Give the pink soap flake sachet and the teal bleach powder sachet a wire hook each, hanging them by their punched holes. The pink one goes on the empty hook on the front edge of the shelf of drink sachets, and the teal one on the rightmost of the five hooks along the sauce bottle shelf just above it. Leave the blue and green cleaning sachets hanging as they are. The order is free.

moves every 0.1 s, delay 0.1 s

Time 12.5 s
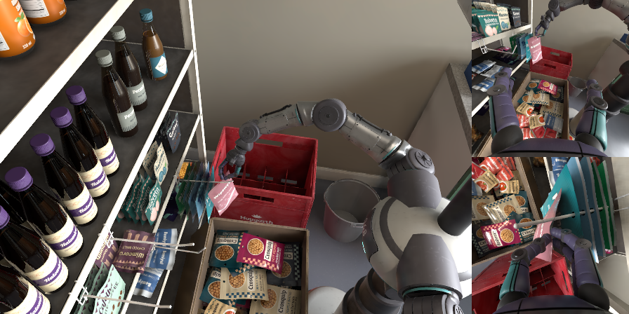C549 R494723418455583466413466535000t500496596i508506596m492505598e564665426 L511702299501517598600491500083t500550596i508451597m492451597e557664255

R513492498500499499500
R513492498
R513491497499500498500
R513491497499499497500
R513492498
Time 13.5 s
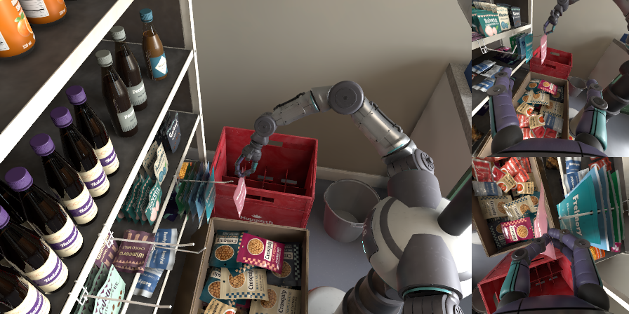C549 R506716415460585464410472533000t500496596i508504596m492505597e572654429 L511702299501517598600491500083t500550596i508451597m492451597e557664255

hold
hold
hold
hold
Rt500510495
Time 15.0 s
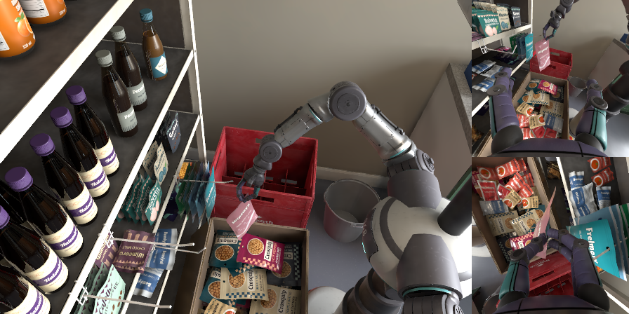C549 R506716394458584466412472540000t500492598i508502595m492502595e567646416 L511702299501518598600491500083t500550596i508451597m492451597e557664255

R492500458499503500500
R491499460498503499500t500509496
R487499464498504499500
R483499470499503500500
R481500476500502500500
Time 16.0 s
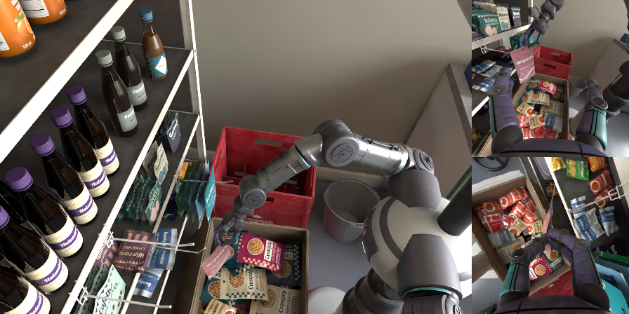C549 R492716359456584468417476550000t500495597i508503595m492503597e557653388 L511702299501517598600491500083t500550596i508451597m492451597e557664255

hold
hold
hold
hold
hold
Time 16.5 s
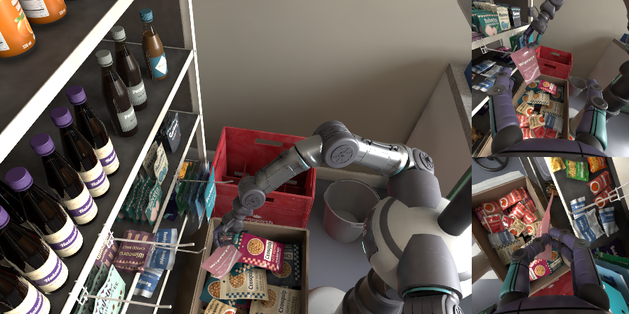C549 R492716359456584468417476550000t500495597i508504596m492502596e557653387 L511702299501517598600491500083t500550596i508451597m492451597e557664255

hold
hold
hold
hold
hold
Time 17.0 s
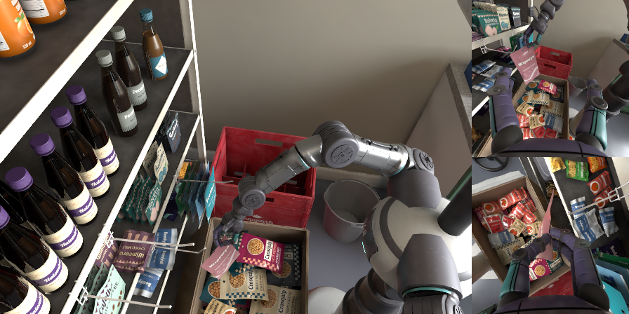C549 R492716359456584468417476550000t500496596i508505597m492503597e557653387 L511702299501517598600491500083t500550596i508451597m492451597e557664255

hold
hold
hold
hold
hold
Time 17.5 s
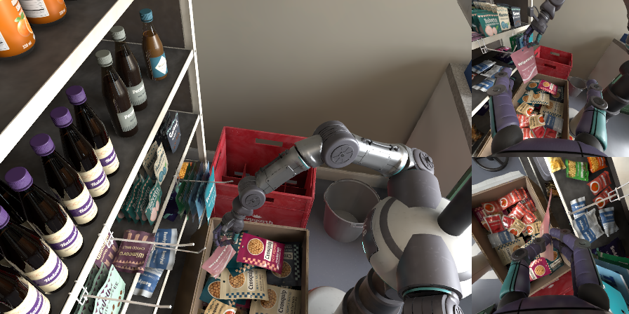C549 R492716359456584468417476550000t500496596i508505596m492504597e557653387 L511702299501517598600491500083t500550596i508451597m492451597e557664255

hold
hold
hold
hold
hold
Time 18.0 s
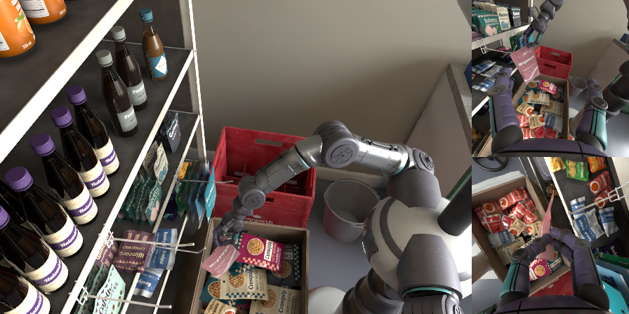C549 R492716359456584468417476550000t500496596i508505597m492504597e557653387 L511702299501517598600491500083t500550596i508451597m492451597e557664255

hold
hold
hold
hold
hold
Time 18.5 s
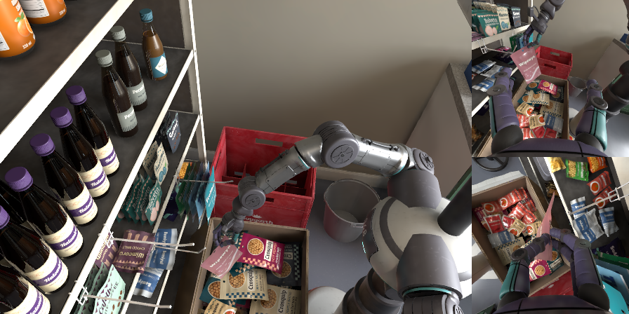C549 R492716359456584468417476550000t500495597i508505596m492502597e557653387 L511702299501517598600491500083t500550596i508451597m492451597e557664255

hold
hold
hold
hold
hold
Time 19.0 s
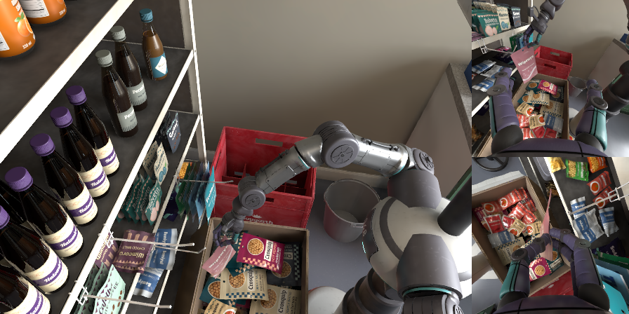C549 R492716359456584468417476550000t500495596i508505596m492503597e557653387 L511702299501517598600491500083t500550596i508451597m492451597e557664255

hold
hold
hold
hold
hold
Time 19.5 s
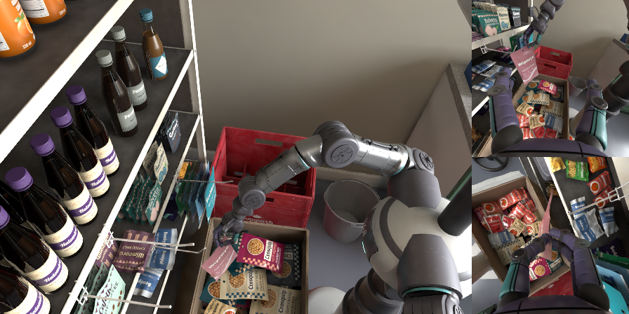C549 R492716359456584468417476550000t500495597i508505596m492503597e557653387 L511702299501517598600491500083t500550596i508451597m492451597e557664255

hold
hold
hold
hold
hold
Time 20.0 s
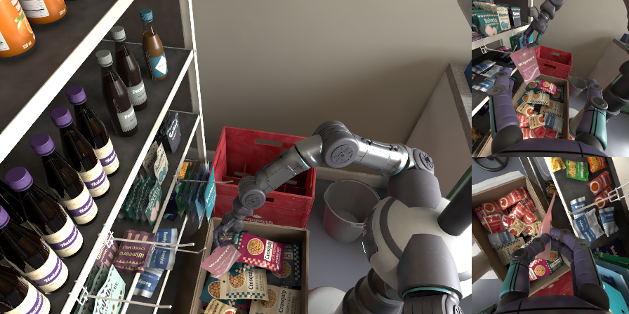C549 R492716359456584468417476550000t500495597i508505596m492503597e557653387 L511702299501517598600491500083t500550596i508451597m492451597e557664255

hold
hold
hold
hold
hold
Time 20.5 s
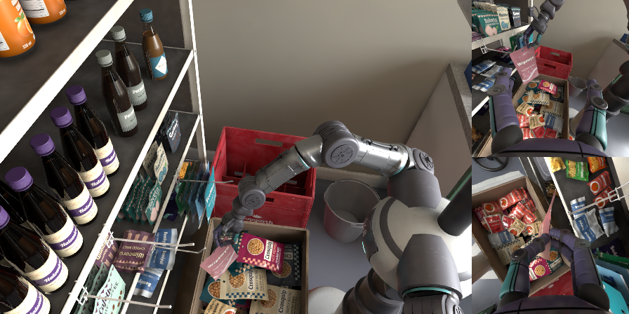C549 R492716359456584468417476550000t500494597i508505596m492503597e557653387 L511702299501517598600491500083t500550596i508451597m492451597e557664255

hold
hold
hold
hold
hold
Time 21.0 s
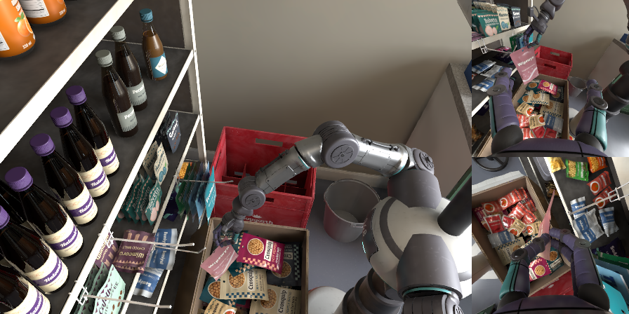C549 R492716359456584468417476550000t500494597i508504596m492503597e557653387 L511702299501517598600491500083t500550596i508451597m492451597e557664255

hold
hold
hold
hold
hold
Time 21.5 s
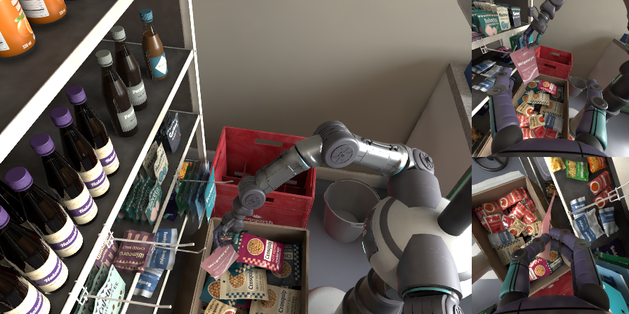C549 R492716359456584468417476550000t500495597i508504596m492503597e557653387 L511702299501517598600491500083t500550596i508451597m492451597e557664255

hold
hold
hold
hold
hold
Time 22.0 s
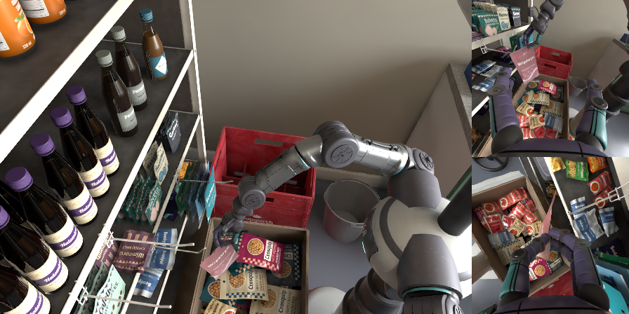C549 R492716359456584468417476550000t500494597i508504596m492503597e557653387 L511702299501517598600491500083t500550596i508451597m492451597e557664255

hold
hold
hold
hold
hold
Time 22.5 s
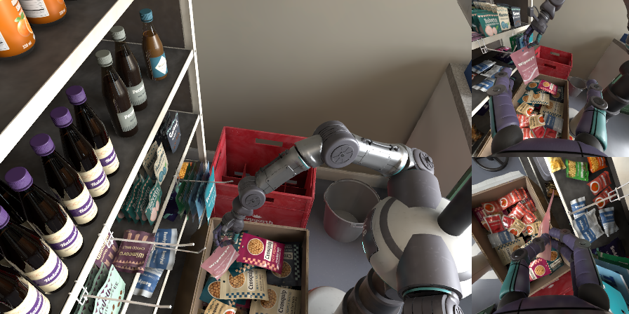C549 R492716359456584468417476550000t500495597i508504596m492502596e557653387 L511702299501517598600491500083t500550596i508451597m492451597e557664255

hold
hold
hold
hold
hold
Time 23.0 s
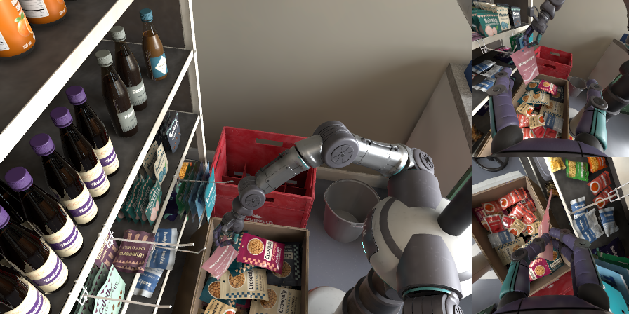C549 R492716359456584468417476550000t500495596i508505596m492503597e557653387 L511702299501517598600491500083t500550596i508451597m492451597e557664255

hold
R496497501
R493495502
R492495502501500500500
R492496501
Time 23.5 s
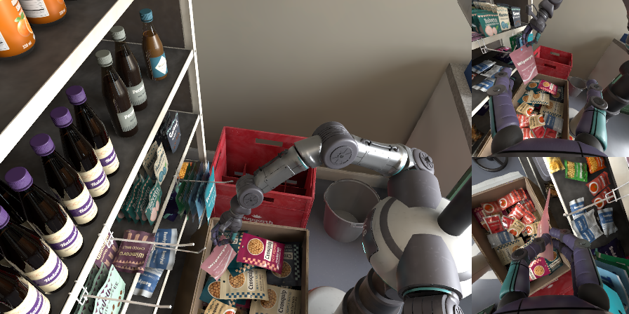C549 R490715359456584468417476550000t500495596i508505596m492504597e557654387 L511702299501517598600491500083t500550596i508451597m492451597e557664255

R493497501
R493498502
R494499502
R495500502
R494500502
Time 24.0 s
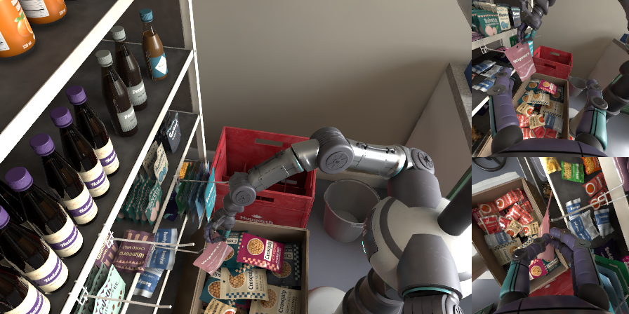C549 R486714360456584468417476550000t500496596i508505597m492503597e555658386 L511702299501518598600491500083t500550596i508451597m492451597e557664255

R493499502
R493499502
R493500501
R496500501
hold
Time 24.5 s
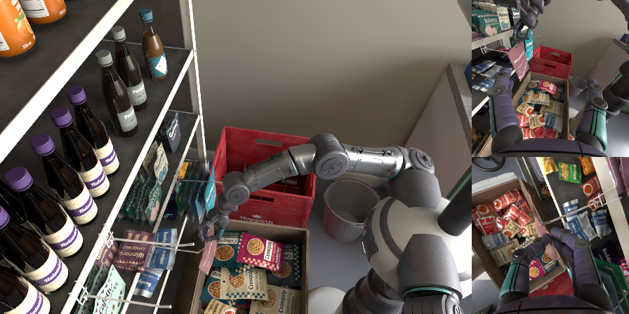C549 R482714361456584468417476550000t500496596i508506597m492504597e553663386 L511702299501517598600491500083t500550596i508451597m492451597e557664255

hold
R500499500
hold
hold
hold
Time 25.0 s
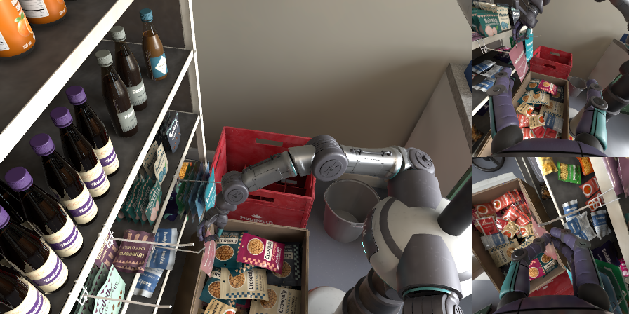C549 R482714361456584468417475550000t500496596i508506597m492504597e553663386 L511702299501517598600491500083t500550596i508451597m492451597e557664255

hold
hold
hold
hold
hold
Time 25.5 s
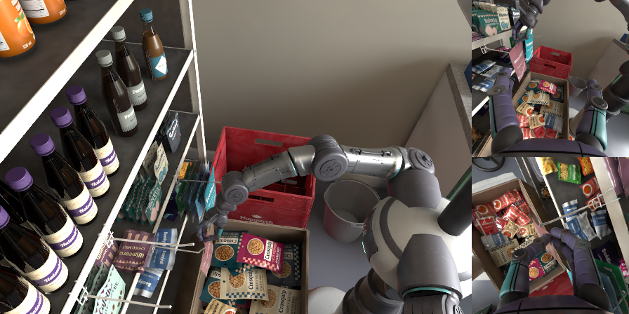C549 R482714361456584468417475550000t500496596i508506597m492504597e553663386 L511702299501517598600491500083t500550596i508451597m492451597e557664255

hold
hold
hold
hold
hold
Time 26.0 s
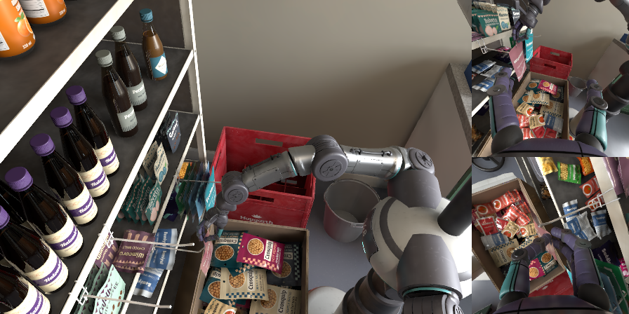C549 R482714361456584468417475550000t500496596i508506597m492504597e553663386 L511702299501517598600491500083t500550596i508451597m492451597e557664255

hold
hold
hold
hold
hold
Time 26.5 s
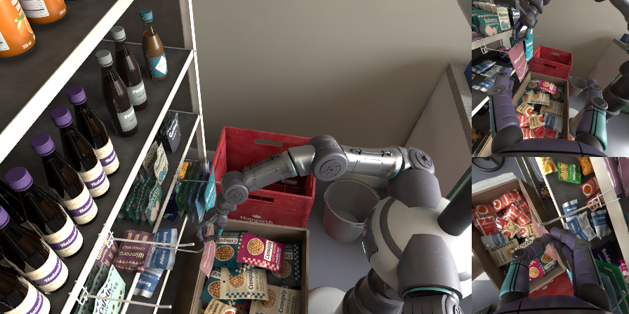C549 R482714361456584468417475550000t500496596i508505597m492504597e553663386 L511702299501517598600491500083t500550596i508451597m492451597e557664255

hold
hold
hold
hold
hold
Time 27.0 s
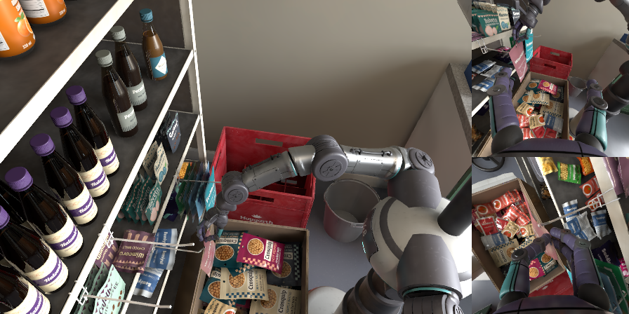C549 R482714361456584468417475550000t500496596i508505597m492504597e553663386 L511702299501517598600491500083t500550596i508451597m492451597e557664255

hold
hold
hold
hold
hold
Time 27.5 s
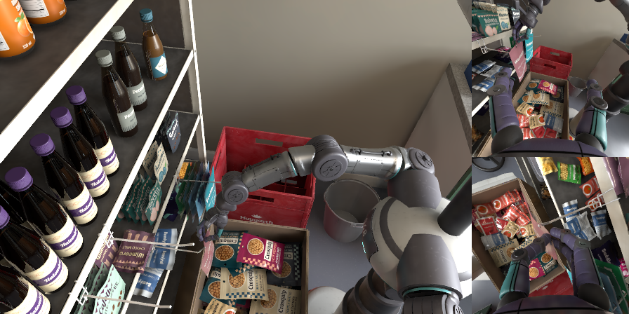C549 R482714361456584468417475550000t500496596i508505597m492504597e553663386 L511702299501517598600491500083t500550596i508451597m492451597e557664255

hold
hold
hold
hold
hold
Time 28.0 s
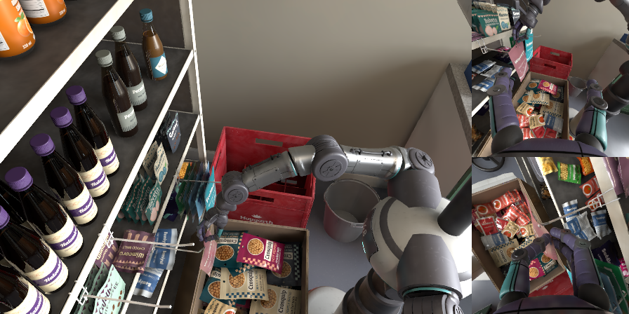C549 R482714361456584468417475550000t500496596i508505597m492504597e553663386 L511702299501517598600491500083t500550596i508451597m492451597e557664255

hold
hold
hold
hold
hold
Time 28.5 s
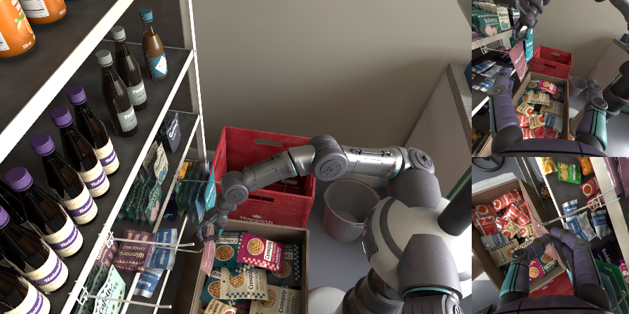C549 R482714361456584468417475550000t500496596i508506597m492504597e553663386 L511702299501517598600491500083t500550596i508451597m492451597e557664255

hold
hold
hold
hold
hold
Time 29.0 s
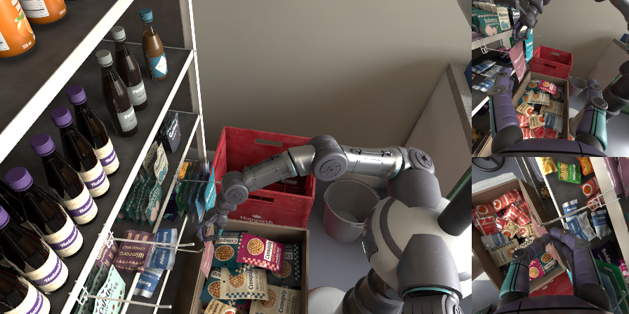C549 R482714361456584468417475550000t500496596i508505597m492504597e553663386 L511702299501517598600491500083t500550596i508451597m492451597e557664255

hold
hold
hold
hold
hold
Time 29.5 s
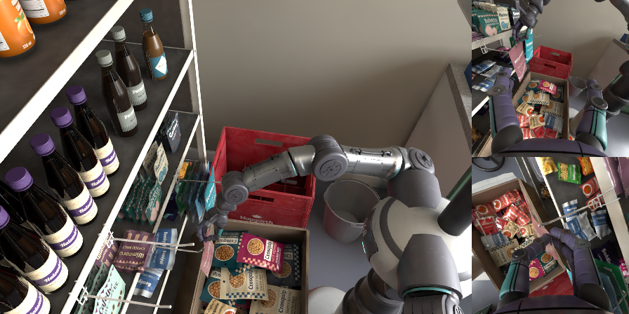C549 R482714361456584468417475550000t500496596i508506597m492504597e553663386 L511702299501517598600491500083t500550596i508451597m492451597e557664255

hold
hold
hold
hold
hold
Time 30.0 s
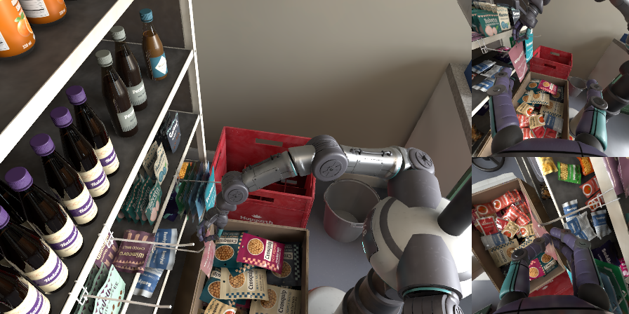C549 R482714361456584468417475550000t500496596i508505597m492504597e553663386 L511702299501517598600491500083t500550596i508451597m492451597e557664255

hold
hold
hold
hold
hold
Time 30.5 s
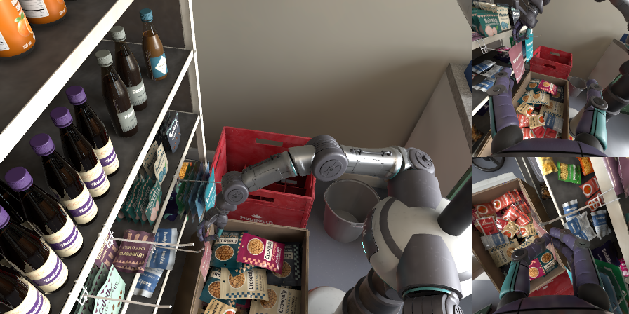C549 R482714361456584468417475550000t500496596i508505597m492505598e553663386 L511702299501517598600491500083t500550596i508451597m492451597e557664255

hold
hold
R500499500
R499498500
R498497501
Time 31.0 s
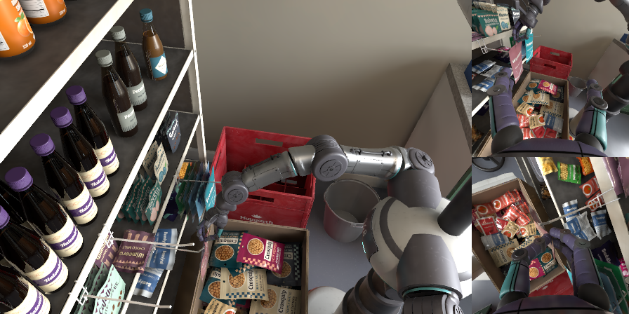C549 R482714361456584468417475550000t500496596i508505597m492505598e553663386 L511702299501517598600491500083t500550596i508451597m492451597e557664255

R498497501
hold
hold
hold
hold
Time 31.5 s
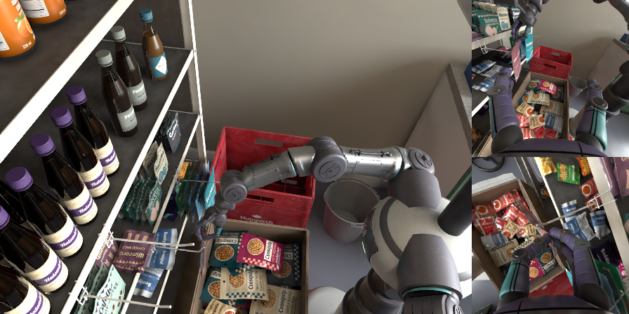C549 R481713361456584468417475550000t500496596i508505597m492505598e553664386 L511702299501517598600491500083t500550596i508451597m492451597e557664255

hold
hold
hold
hold
hold
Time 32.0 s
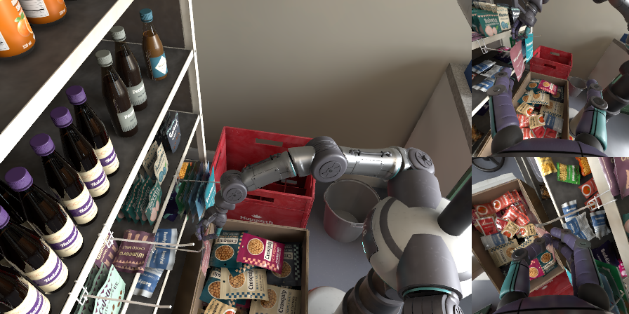C549 R481713361456584468417475550000t500497596i508506597m492503597e553664386 L511702299501517598600491500083t500550596i508451597m492451597e557664255

hold
hold
hold
hold
hold
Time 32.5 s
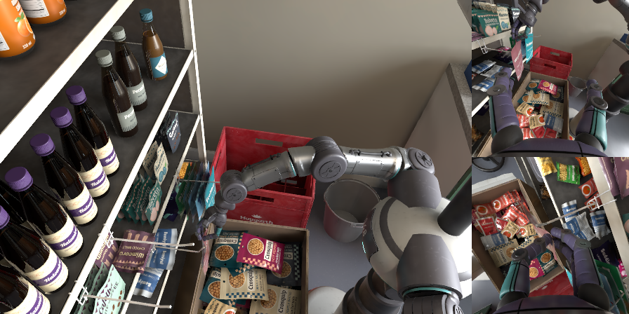C549 R481713361456584468417475550000t500497596i508506597m492504597e553664386 L511702299501517598600491500083t500550596i508451597m492451597e557664255

hold
R504499499
R509499498
R510500498
R510500498
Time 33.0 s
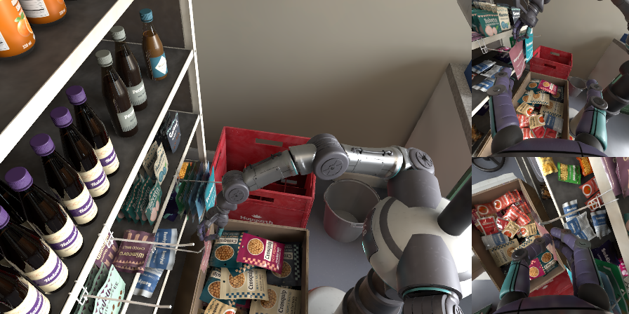C549 R483713361456584468417475550000t500496596i508506597m492504597e554661386 L511702299501517598600491500083t500550596i508451597m492451597e557664255

R510500499
R510500499
R510500498
R509500498
R505499499
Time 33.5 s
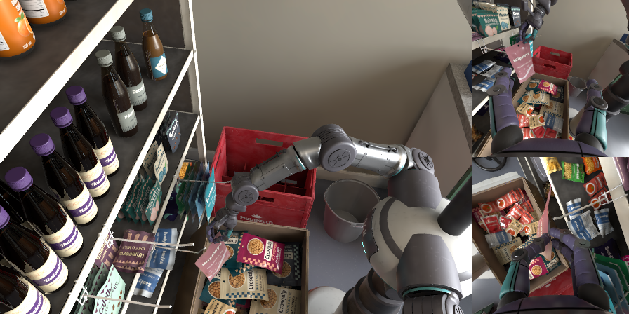C549 R488713360456584468417475550000t500495597i508505596m492503597e556655387 L511702299501517598600491500083t500550596i508451597m492451597e557664255

R502499500
hold
hold
hold
hold
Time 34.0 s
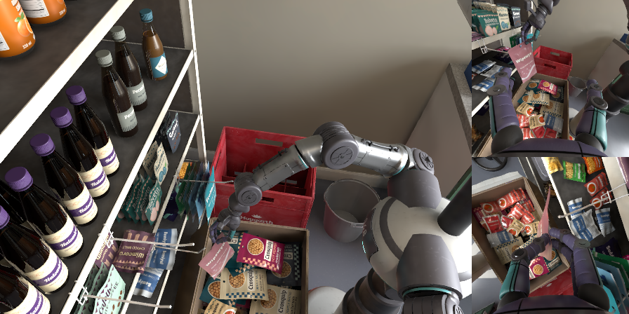C549 R489713360456584468417475550000t500495597i508504596m492503596e557654387 L511702299501517598600491500083t500550596i508451597m492451597e557664255

hold
hold
hold
hold
hold
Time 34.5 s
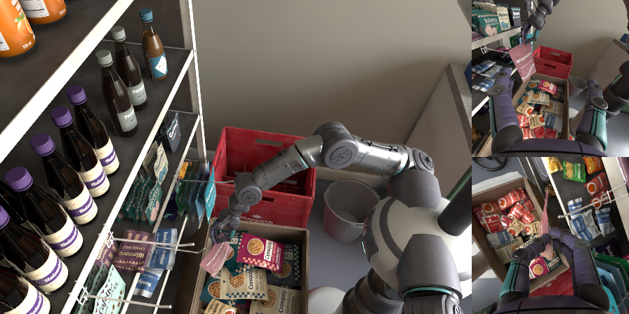C549 R489713360456584468417475550000t500496596i508505597m492503597e557654387 L511702299501517598600491500083t500550596i508451597m492451597e557664255

hold
hold
hold
hold
hold
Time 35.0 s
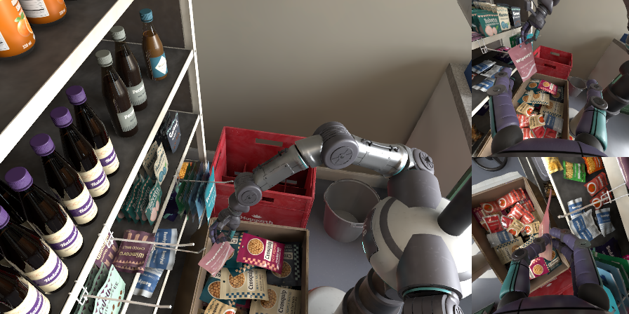C549 R489713360456584468417475550000t500496596i508505597m492503597e557654387 L511702299501517598600491500083t500550596i508451597m492451597e557664255

hold
hold
hold
hold
hold
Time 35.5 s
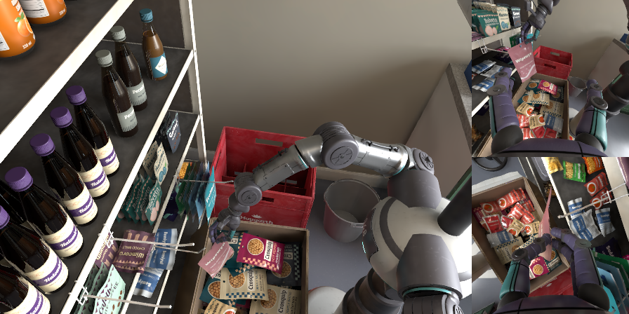C549 R489713360456584468417475550000t500496596i508506597m492503597e557654387 L511702299501517598600491500083t500550596i508451597m492451597e557664255

hold
hold
hold
hold
hold
